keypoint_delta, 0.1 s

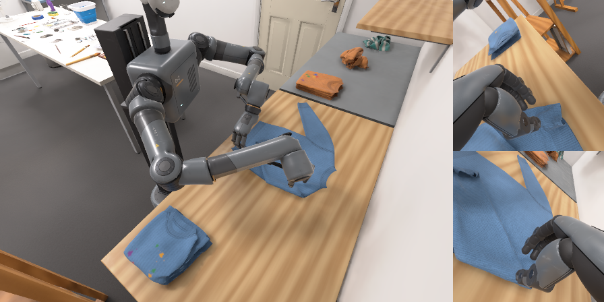R 231 669 473, -1 100 1, 62 0 78, 27, tips 17 25 124, 25 68 124, 6 69 125, -14 68 121. L 43 665 677, 0 100 1, 55 -1 84, 21, tips 17 -28 124, 25 -65 125, 6 -65 125, -14 -66 121. Camera 733, -2 73 68, 100 3 0

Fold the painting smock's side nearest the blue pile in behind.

R505507490496500496503501501t500500500i500499500m500500499r500500500 L495506490500501497498500498t500500500i500500500m500500499r500500500
